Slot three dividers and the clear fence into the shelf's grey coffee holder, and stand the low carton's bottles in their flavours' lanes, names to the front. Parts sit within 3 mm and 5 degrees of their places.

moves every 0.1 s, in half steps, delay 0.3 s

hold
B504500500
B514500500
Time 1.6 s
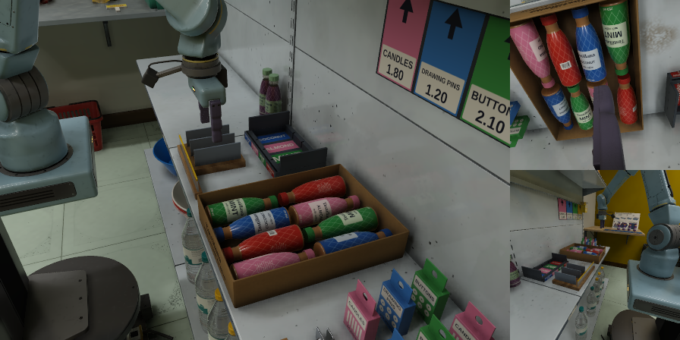C533 R475589428500600501464499593072e408494441

B523500500
B519500500
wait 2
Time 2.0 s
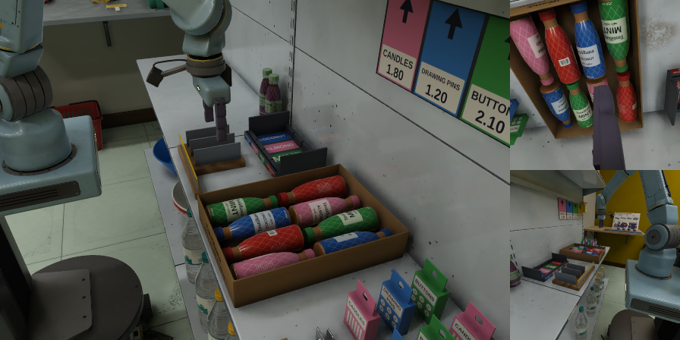C533 R480589430500600501464499593072e412494443

hold
hold
hold
R497516532500500500460
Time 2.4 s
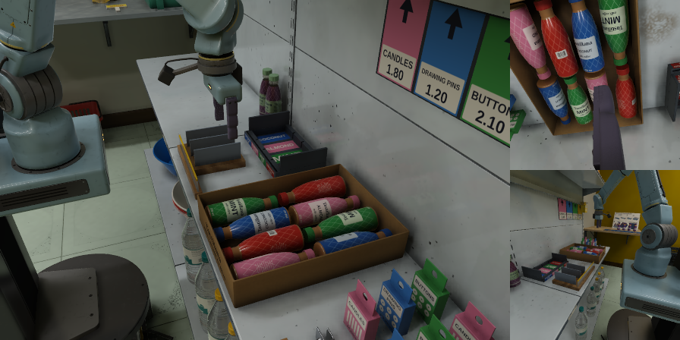C533 R482588430500600501464499593072e414494444

R497534568500500500460
R496546592500502500460
R495552603
R496554610
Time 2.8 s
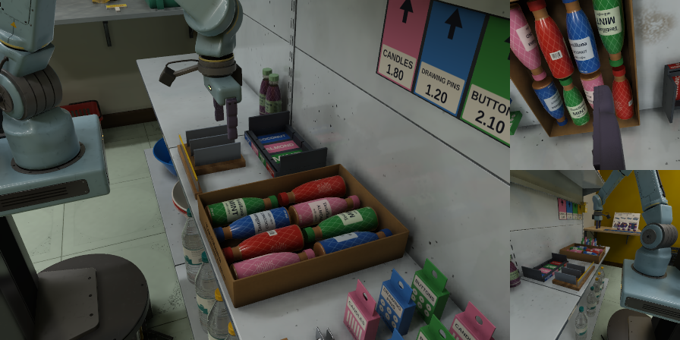C533 R482591435500600501464499593072e415494445

R498554611500502500460
R497554608500502500463
R496554610
R497552608
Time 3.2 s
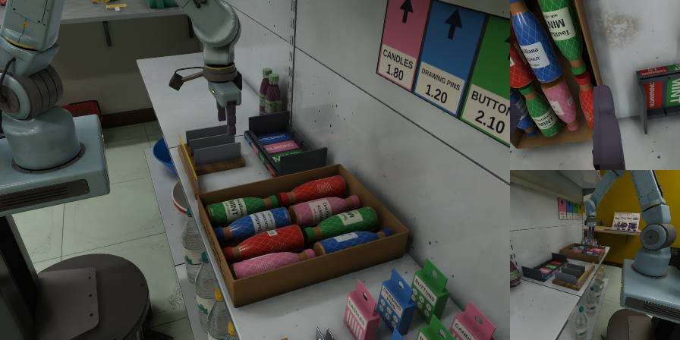C533 R481602458500600501466499594055e420495452

R497552608501502498500
R496554610
R495552607500502500500
R496544592
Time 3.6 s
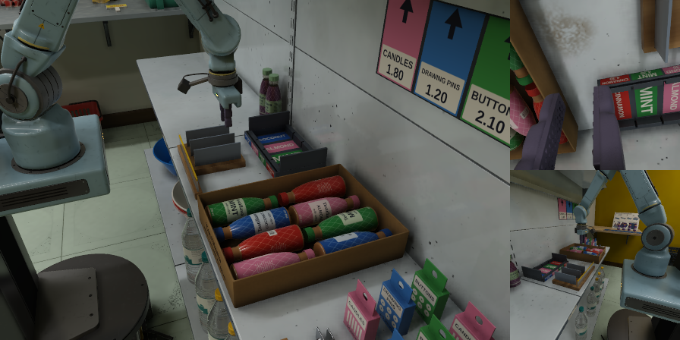C533 R480614482500600500466499594024e429499463

R498534571
R499518538
R501506512
hold
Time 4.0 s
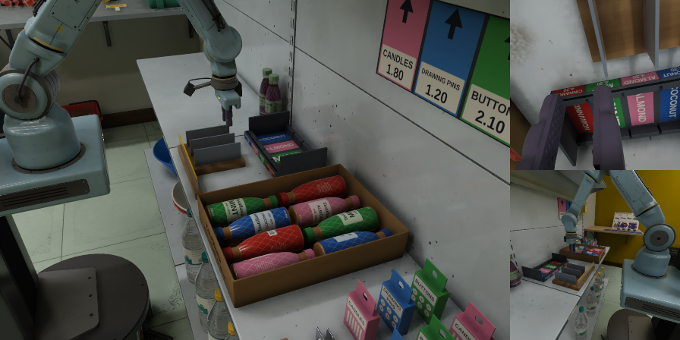C533 R478625503500600500468500595024e437506478

hold
R484526492
R470554485
R466568483
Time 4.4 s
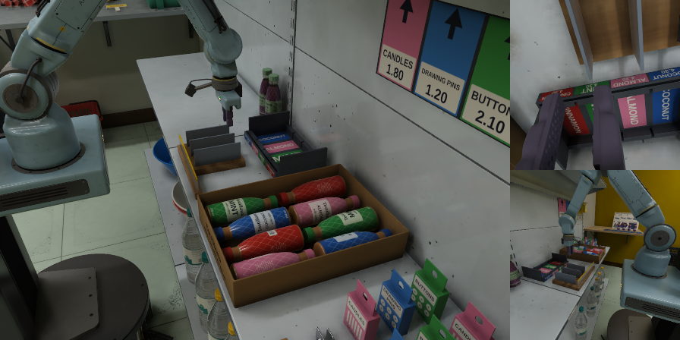C533 R479626507500600500468500595024e438508482

R471568483
R480564486
R493556492
R498544495
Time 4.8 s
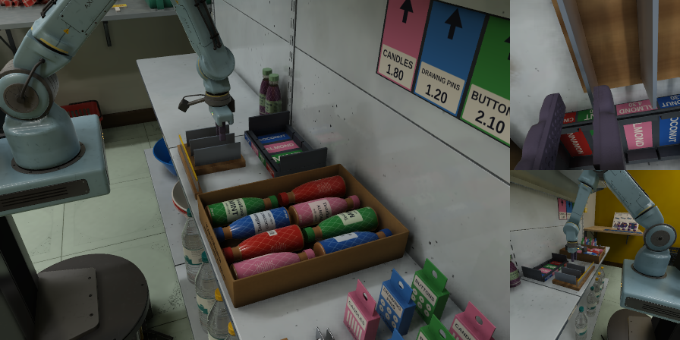C533 R472640503500600500468500595024e444514485

R502530496
R502516496
hold
hold
